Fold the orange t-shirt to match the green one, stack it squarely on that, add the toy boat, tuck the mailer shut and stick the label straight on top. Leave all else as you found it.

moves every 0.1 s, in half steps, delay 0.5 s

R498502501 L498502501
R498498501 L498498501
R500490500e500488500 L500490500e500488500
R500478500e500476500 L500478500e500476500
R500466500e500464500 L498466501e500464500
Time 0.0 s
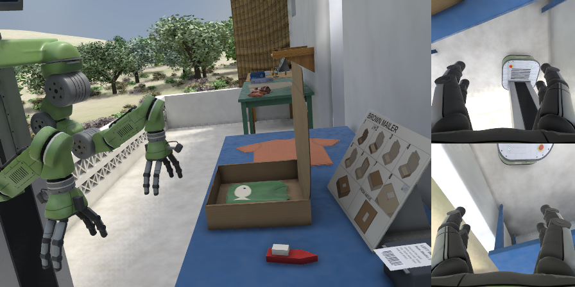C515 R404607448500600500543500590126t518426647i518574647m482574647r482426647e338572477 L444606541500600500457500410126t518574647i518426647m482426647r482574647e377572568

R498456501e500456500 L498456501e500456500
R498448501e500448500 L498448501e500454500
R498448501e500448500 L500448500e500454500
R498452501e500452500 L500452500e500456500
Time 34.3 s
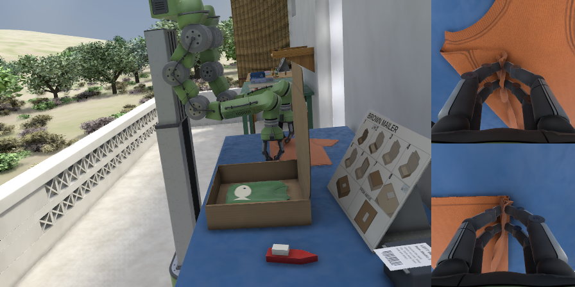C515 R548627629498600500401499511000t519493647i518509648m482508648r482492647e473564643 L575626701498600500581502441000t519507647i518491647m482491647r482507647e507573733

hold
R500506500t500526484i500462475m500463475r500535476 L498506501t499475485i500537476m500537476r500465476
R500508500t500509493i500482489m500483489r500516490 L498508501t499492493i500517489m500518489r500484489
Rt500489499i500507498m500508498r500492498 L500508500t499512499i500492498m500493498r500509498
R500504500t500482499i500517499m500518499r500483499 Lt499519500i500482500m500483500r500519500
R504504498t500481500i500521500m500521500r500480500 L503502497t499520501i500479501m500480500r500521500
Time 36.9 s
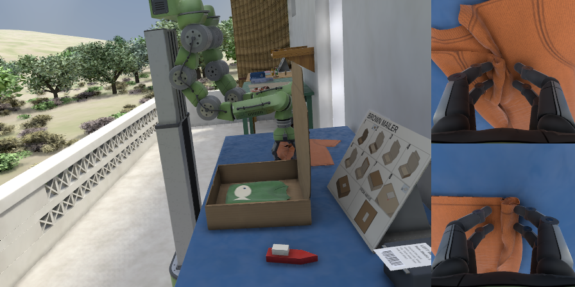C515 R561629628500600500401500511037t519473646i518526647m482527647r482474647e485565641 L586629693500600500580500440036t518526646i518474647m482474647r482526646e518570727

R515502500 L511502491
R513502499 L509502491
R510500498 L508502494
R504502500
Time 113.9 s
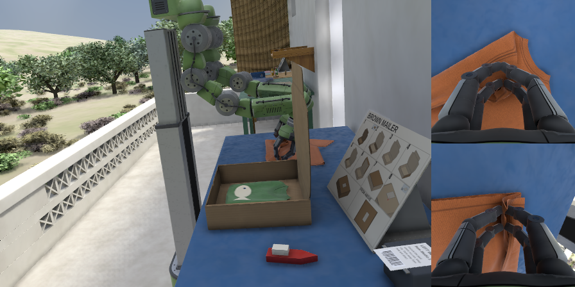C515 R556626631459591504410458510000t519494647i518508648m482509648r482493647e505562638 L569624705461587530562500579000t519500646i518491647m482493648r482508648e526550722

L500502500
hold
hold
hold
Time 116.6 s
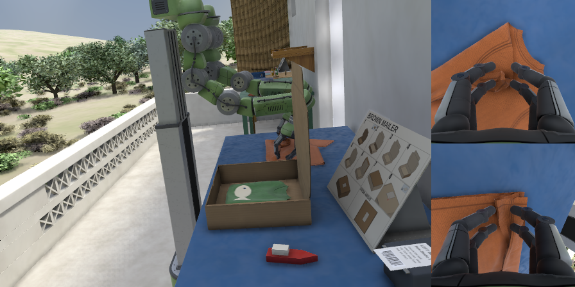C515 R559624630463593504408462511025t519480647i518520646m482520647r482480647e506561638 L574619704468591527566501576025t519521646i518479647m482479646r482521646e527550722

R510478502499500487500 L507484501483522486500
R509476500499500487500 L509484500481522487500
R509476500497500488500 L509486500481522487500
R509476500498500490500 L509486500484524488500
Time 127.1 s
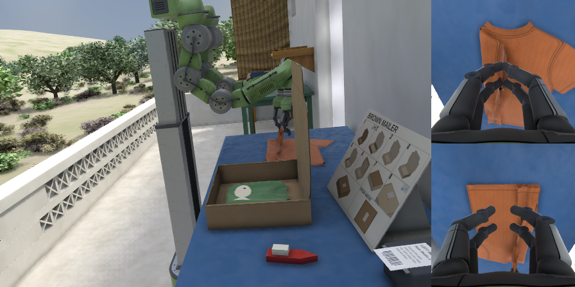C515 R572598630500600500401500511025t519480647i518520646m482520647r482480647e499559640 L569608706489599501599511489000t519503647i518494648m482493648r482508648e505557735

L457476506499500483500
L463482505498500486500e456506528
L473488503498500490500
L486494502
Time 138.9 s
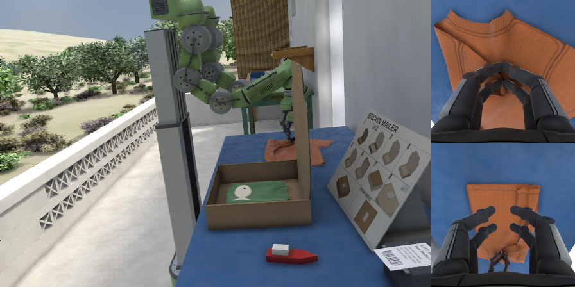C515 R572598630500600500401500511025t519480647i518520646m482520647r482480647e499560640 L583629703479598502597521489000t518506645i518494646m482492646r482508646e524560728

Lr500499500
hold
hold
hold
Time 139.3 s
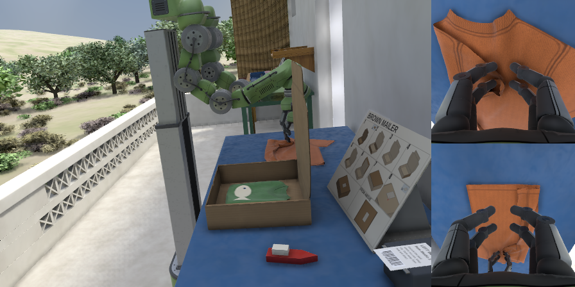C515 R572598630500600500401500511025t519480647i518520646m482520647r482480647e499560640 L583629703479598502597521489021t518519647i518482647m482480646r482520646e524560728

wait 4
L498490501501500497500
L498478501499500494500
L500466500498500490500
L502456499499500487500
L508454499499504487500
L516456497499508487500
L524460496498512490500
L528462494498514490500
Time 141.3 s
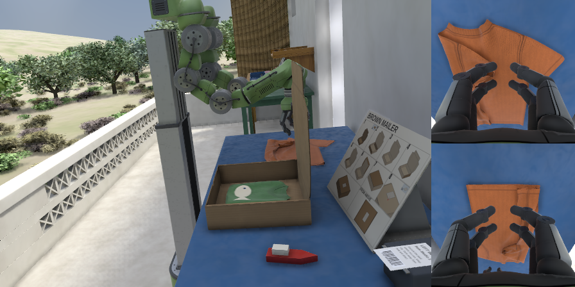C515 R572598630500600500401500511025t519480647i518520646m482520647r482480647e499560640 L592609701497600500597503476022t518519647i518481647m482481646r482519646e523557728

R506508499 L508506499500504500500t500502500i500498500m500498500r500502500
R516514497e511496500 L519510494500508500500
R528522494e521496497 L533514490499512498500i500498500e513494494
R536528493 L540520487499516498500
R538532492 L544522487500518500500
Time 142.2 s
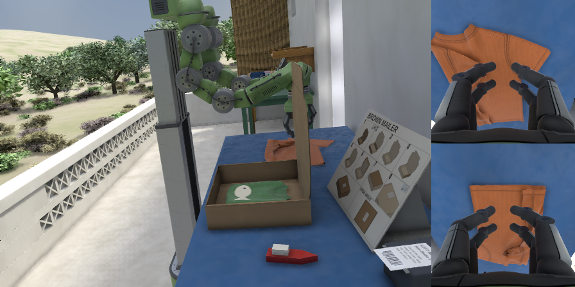C515 R576601629499600500401499511025t519480647i518520646m482520647r482480647e502559639 L600608699500600500594500465025t518521647i518480647m482479646r482520646e527555727

R535530491 L544520487499516498500
R530538493 L538528487499516498500
R524542494 L531534491501514497500
R517544495 L525540491501514497500
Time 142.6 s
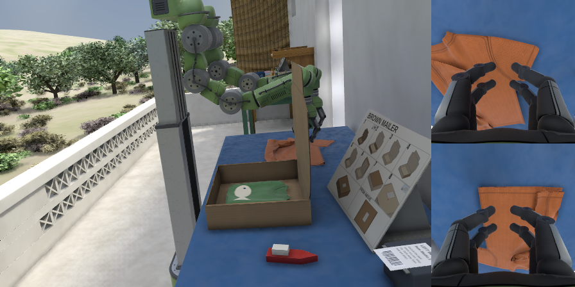C515 R585608627499600500401499511025t519480647i518520646m482520647r482480647e509561638 L610612696499600500588500453026t518521647i518479647m482479646r482521646e537553723

R515544495 L523542492499512498500
R514538496 L519536494499510498500
R510528498 L514526496499506498500
R504514498 L505514498499504498500
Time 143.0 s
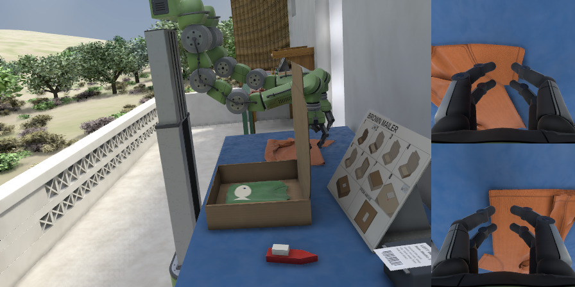C515 R592615626499600500401499511025t519480647i518520646m482520647r482480647e516561637 L619617693499600500582500443026t518521647i518479647m482479646r482521646e546549720

R498504501
hold
hold
hold
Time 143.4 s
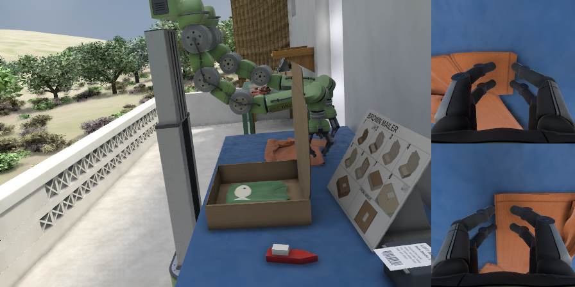C515 R596624624499600500401499511025t519480647i518520646m482520647r482480647e520562636 L624625691500600500577500436026t518521647i518479647m482479646r482521646e553545718

hold
R500504500 L498504501
R500508500 L496508502
R498514501 L496510502
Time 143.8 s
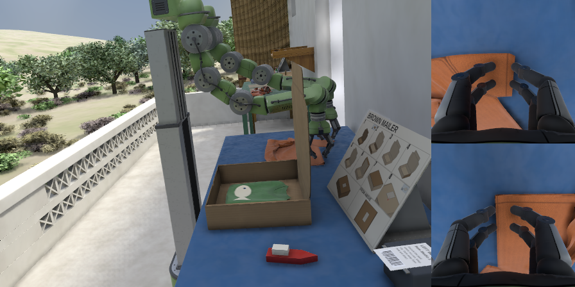C515 R596625624500600500401500511025t519480647i518520646m482520647r482480647e520562636 L624626691500600500576500435026t518521647i518479647m482479646r482521646e554544717

R498518501 L498512501
R500518500 L498512501
R500518500 L498512501
R500514500 L498510501500500500500
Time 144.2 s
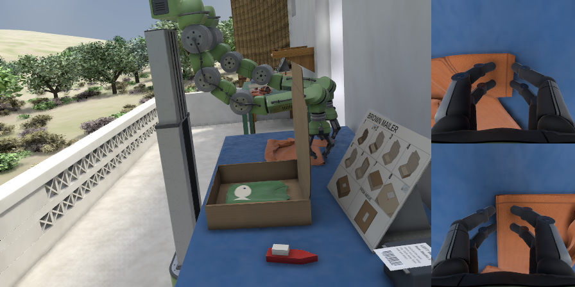C515 R596625624500600500401500511025t519480647i518520646m482520647r482480647e520562636 L624627691500600500576500435026t518521647i518479647m482479646r482521646e554544717

R498510501 L498508501
R498506501 L498506501
hold
hold
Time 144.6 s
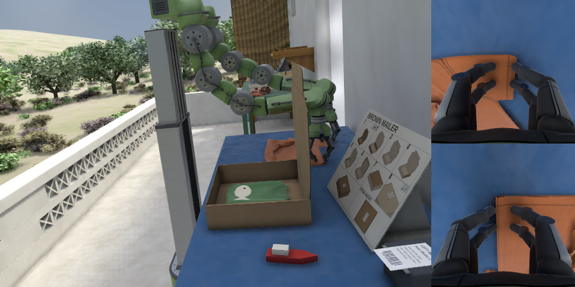C515 R596629624500600500401500511025t519480647i518520646m482520647r482480647e520562636 L624629691500600500576500435026t518521647i518479647m482479646r482521646e554544717

R496504502t500504500i500497500m500497500r500504500 L495504502t500497500i500504500m500503500r500497500
R494502501t500505500i500496500m500496500r500505500 L494504505t500495500i500505500m500504500r500496500
R492502501t500505500m500496500r500505500 L492504506i500505500r500496500
R492504501t500505500i500496500m500496500r500505500 L492504506t500495500i500505500m500504500r500496500
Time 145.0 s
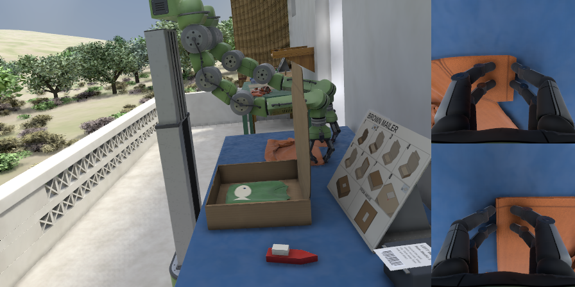C515 R597630624500600500401500511024t519480647i518520646m482520646r482480647e521563636 L624630691500600500576500435026t518521646i518479647m482479646r482520646e555543717

R492502501t500505500i500496500m500496500r500505500 L492504506t500496500i500505500m500504500r500496500
R492502501t500505500i500496501m500496501r500506500 L492504506t500496500i500504500m500504500r500496500
R492504501t500505500i500496501m500496501r500506500 L492504506t500496500i500505500m500504500r500496500
R492502501t500505500i500496501m500496501r500506500 L492504506t500496500i500505500m500504500r500496500
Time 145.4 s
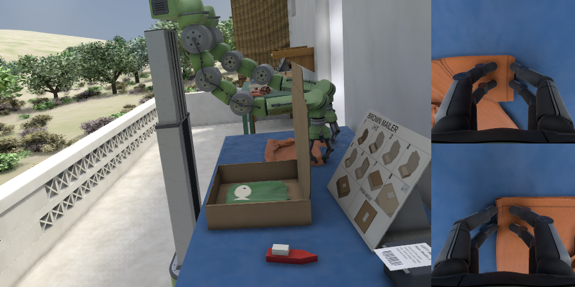C515 R596630624500600500401500511018t519484647i518517646m482517646r482483647e520563636 L624630692500600500576500435019t518517646i518483647m482481646r482518646e555544717

Rt500505500i500495500m500495500r500506499 L494504505t500496500i500504500m500504500r500496500
Rt500505500i500494500m500494500r500507499 Lt500496500i500505500m500504500r500496500
Rt500506499i500494499m500494499r500507499 L495506502t500495500i500505500m500504500r500495500
Rt500506499i500493499m500493499r500507499 Lt500495500i500505500m500504500r500495500
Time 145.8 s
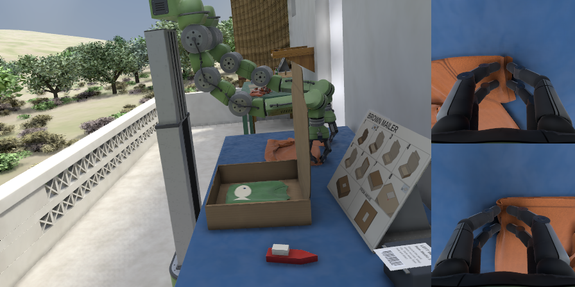C515 R595630624500600500401500511008t519489647i518513646m482513646r482489647e519563636 L623630693500600500576500435008t518512646i518488646m482486646r482514646e553546718

Ri500493499m500498499r500505498 L496506502t500499499i500504499m500504500r500495500
R498506501i500493499r500503498 Lt500499499i500502499m500505500r500494500
Rt500506497i500490495m500489495r500512495 Lm500506500r500493499
Rt500516491i500475486m500474487r500526486 Lm500507499r500497499
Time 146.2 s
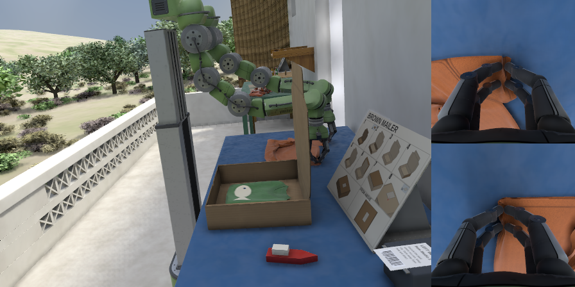C515 R594630625500600500401500511000t519494647i518509648m482509648r482492648e518564636 L622630693500600500576499435001t518509647i518492647m482490646r482510647e552547719

Rt500525483i500463474m500462475r500538474 Lt500493497i500509496m500510495r500489495
Rt500528481i500460470m500459471r500542469 Lt500483492i500524487m500525486r500474486
Rm500459471 Lt500474485i500536476m500536475r500462474
R497504499i500460471r500541470 L493504503500498500500t500471482i500540472m500540471r500459470
R496500500499500498500 L488498503
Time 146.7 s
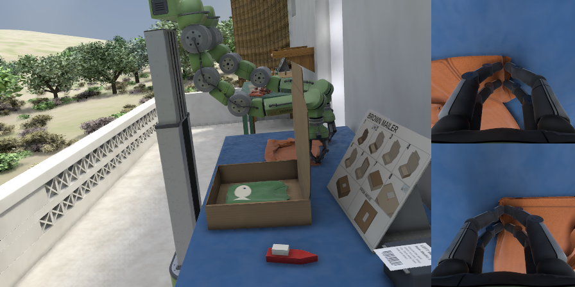C515 R594630625500600500401500511000t519497647i518507648m482509648r482493648e518564636 L622630693501600500576499435001t518509647i518492647m482491648r482508648e552547719

R494496501500500496500 L486492502501496497500
R492492501500498496500 L483484501500494496500
R492490501500498496500 L479478503499492494500
R492490501499500494500 L479478503499492494500
R494488501e489502500 L479480503498494496500e471524509
R492490501498500496500e486504502 L481480502498494496500
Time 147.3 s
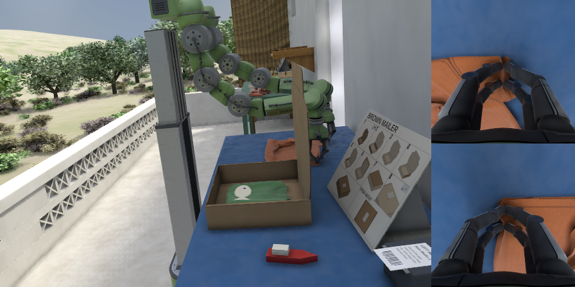C515 R594630625500600500401500511000t519498646i518507648m482509647r482493648e517564636 L621630693500600499577499436000t518508647i518492647m482492647r482508647e550548719

R494492501498500496500 L484484503501494497500
R494496501 L487488501501496497500
R496496500501500497500 L492494501
L496500502500498500500
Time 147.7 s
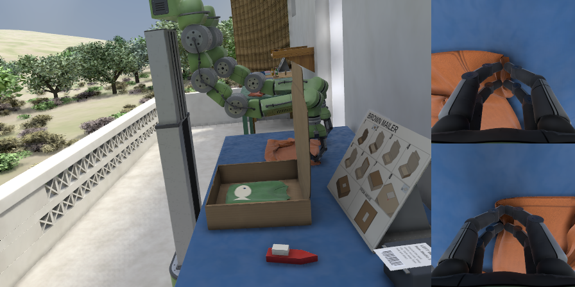C515 R593628625503600500401503511000t519498646i518507648m482509647r482493648e514565637 L618626694504600499579496439000t518508647i518492647m482492647r482508648e543553721

L498502501
R500502500
hold
hold
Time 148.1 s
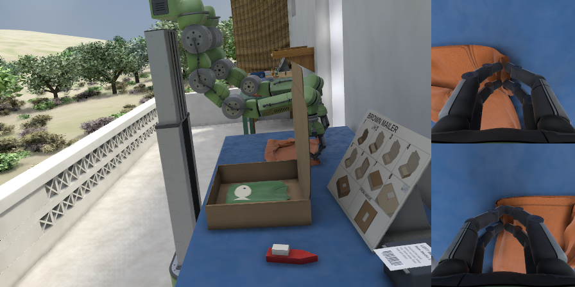C515 R591626625506600499401506511000t519498646i518507648m482509647r482493648e511566637 L614622694507600499582494443000t518508647i518492647m482492647r482508648e538557722

hold
hold
hold
hold
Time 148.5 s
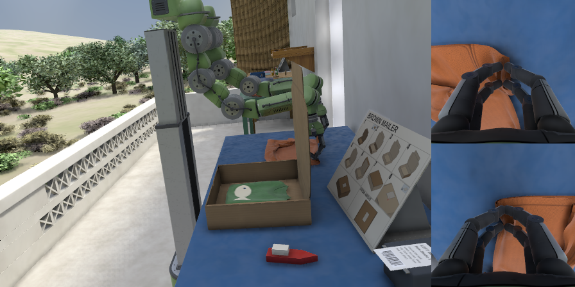C515 R591625625507600499401507511000t519498646i518507648m482509647r482493648e511566637 L614621694507600499583494444000t518508647i518492647m482492647r482508648e538557722

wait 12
L498500501
hold
hold
hold
hold
hold
hold
hold
R495496502499500498500 L486488502498492496500
R490492502498500495500 L473476503498484495500
R487488501499500494500 L464472503498480495500
R487488501499500494500 L464472503496480495500
R490490502499500494500 L466472502498480495500
R490492502499500494500 L467472504498478495500
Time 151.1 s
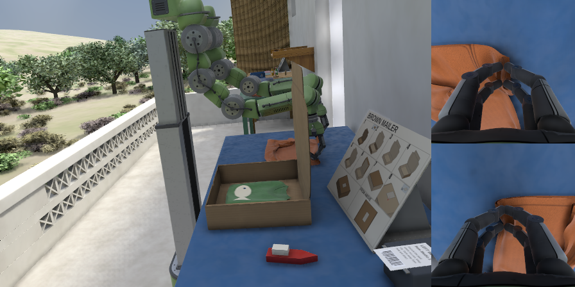C515 R591625625507600499401507511000t519498646i518507648m482509647r482493648e511566637 L614621694507600499582494444000t518508647i518492647m482492647r482508648e538557722

R487492501499500492500 L462476504495478494500
R481494502499500492500 L460480503495478494500
R479494503500500489500 L456482504494478492500
R479494503500500489500 L458482503494476492500
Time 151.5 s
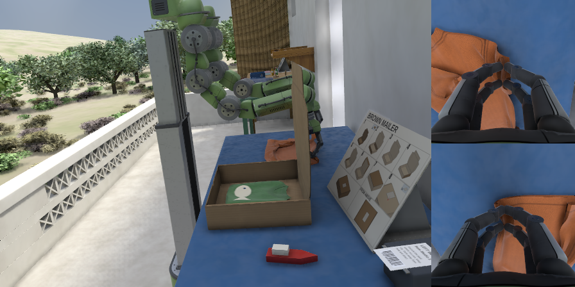C515 R589623625511599498401511511000t519498646i518507648m482509647r482493648e507567638 L607615695512599498590488457000t518508647i518492647m482492647r482508648e530560725

R479496503500500491500 L458484503494476492500
R481496502499500492500 L458486503497478493500
R483500501499500492500 L460500504495478494500
R486504502499500492500 L462514504493478494500
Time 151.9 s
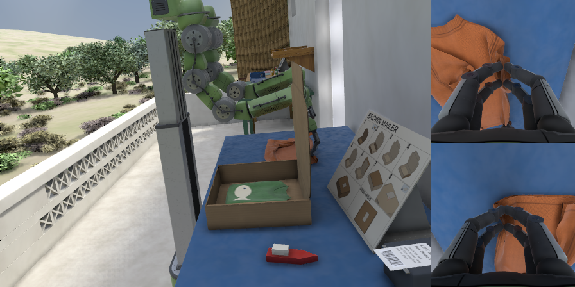C515 R587621625517599498402517511000t519498646i518507648m482509647r482493648e501568639 L600609695518598497594482472000t518508647i518492647m482492647r482508648e521562728

R486508502499500492500 L464522503493480494500
R486508502499500494500 L465522505493480494500
R486508502499500494500 L465522505493480494500
R485508500499500492500 L464522503493480494500
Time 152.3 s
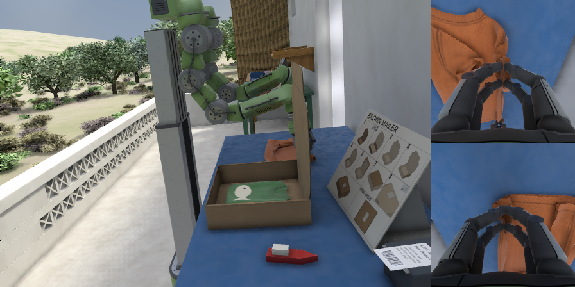C515 R583620626524597497403524511000t519498646i518507648m482509647r482493648e494570640 L591606696524597497596475489000t518508647i518493647m482492647r482508648e510564731

R486508502500500491500 L464522503493480494500
R486508502501500493500 L465522505493480494500
R487508501499500494500 L469522503493484494500
R489510500 L472524501493486494500
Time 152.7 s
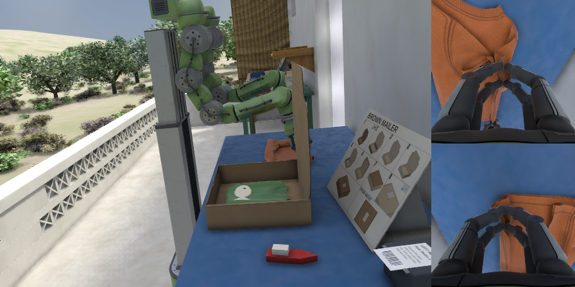C515 R580621626529596497405529510000t519498646i518507648m482509647r482493648e488571641 L584610697529596496596471506000t518508647i518493647m482492647r482508648e501566735

R492510501498500496500 L473524503494488496500
R492510501499500494500 L473524503496488495500
R490510502499500494500 L475524502496488495500
R489510500500500496500 L475524502494488496500
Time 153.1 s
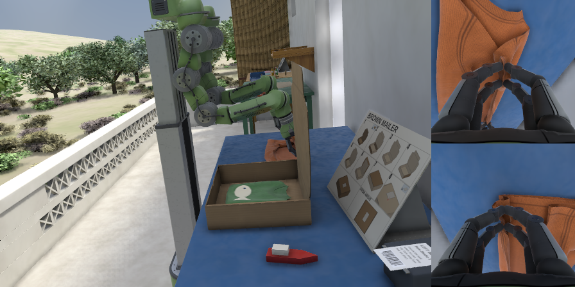C515 R578622626534594497407534510000t519498646i518507648m482509647r482493648e482572642 L576614698534594496592468521000t518508647i518493647m482492647r482508648e492567740

R492510501500500496500 L475522502494488496500
R492510501500500496500 L473524503494488496500
R492510501499500494500 L475524502494488496500
R491510500 L477522502494488496500
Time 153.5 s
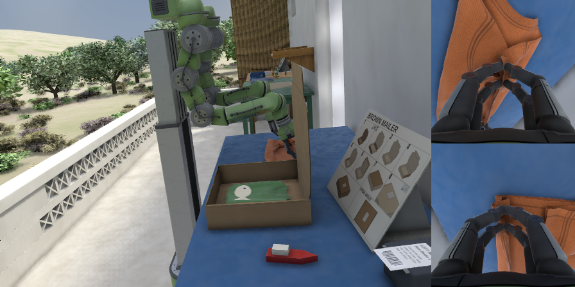C515 R576624627537593496408538510000t519498646i518507648m482509647r482493648e478572642 L571618698537593496589466531000t518508647i518493647m482492647r482508648e486568745

R494506501 L483514501497492497500
R498504501499500498500
R500502500
hold
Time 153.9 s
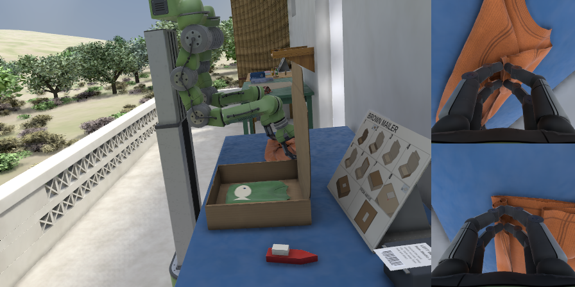C515 R574626627540592496409540510000t519498646i518507648m482509647r482493648e474572643 L566623699540591495585465540000t518508647i518493647m482492647r482508648e481568749

hold
R498502501 L500502500
hold
hold
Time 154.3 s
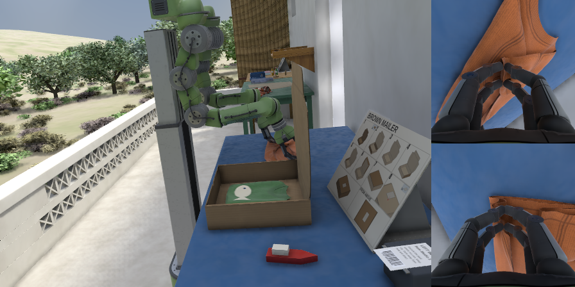C515 R574627627542591495410542510000t519498646i518507648m482509647r482493648e472572644 L563625699542591495582464544000t518508647i518493647m482492647r482508648e478568752

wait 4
R498502501499500498500 L496504500500500496500
R496504500499500494500 L492506501499500494500
R496504500499500492500 L489508500499500494500
R496504500499500494500 L491506500499500494500
R496504502
L498502501499500498500
